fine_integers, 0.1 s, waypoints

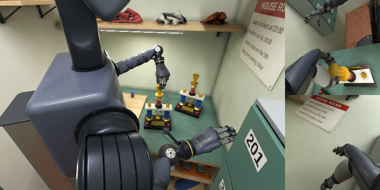R 469 -84 1137, 84 -2 -54, 54 -2 84, 96, tips 15 -12 123, 21 106 124, 4 106 125, -13 107 122, -28 104 102. L 423 403 1125, 0 0 -100, 1 100 0, 37, tips 15 -20 124, 24 -71 125, 6 -72 125, -10 -43 56, -22 -42 51. Base. Camera 78 -360 1602, 24 80 -55, 96 -29 -1
46875,-8372,113734,16320,15852,8721,9600,1496,-1210,12304,2111,10571,12422,395,10637,12530,-1255,10674,12161,-2815,10440,10221,42263,40309,112463,86,31411,1,3679,1536,-1967,12432,2391,-7123,12543,650,-7169,12479,-987,-4303,5575,-2172,-4197,5081,0,0,0

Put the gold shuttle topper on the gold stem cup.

46891,-8265,113710,16358,15896,8717,9600,1492,-1200,12307,2113,10562,12425,393,10631,12533,-1256,10666,12164,-2815,10434,10224,42213,40416,112284,392,31402,-10,2212,1557,-4168,11929,2211,-5880,12262,625,-6135,12134,-1003,-4244,5594,-2099,-4115,5159,10,43,-3
